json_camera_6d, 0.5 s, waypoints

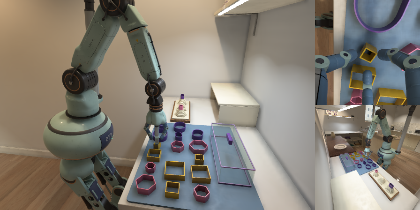R -4 158 836, 2 92 38, 88 17 -44, 39, tips 0 -28 146, 24 14 147, -24 14 146. Base. Camera 525, -2 -92 -38
{"arm": {"position": [-0.004, 0.158, 0.836], "rotation": [0.468, -0.345, 0.814, 0.883, 0.166, -0.438], "gripper": 0.039, "thumb": [0.000, -0.028, 0.146], "index": [0.024, 0.014, 0.147], "middle": [-0.024, 0.014, 0.146]}, "base": [0.000, 0.000, 0.000]}

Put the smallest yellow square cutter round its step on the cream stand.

{"arm": {"position": [-0.003, 0.185, 0.848], "rotation": [0.461, -0.345, 0.818, 0.887, 0.165, -0.430], "gripper": 0.039, "thumb": [0.000, -0.028, 0.146], "index": [0.024, 0.014, 0.147], "middle": [-0.024, 0.013, 0.146]}, "base": [0.000, 0.000, 0.000]}
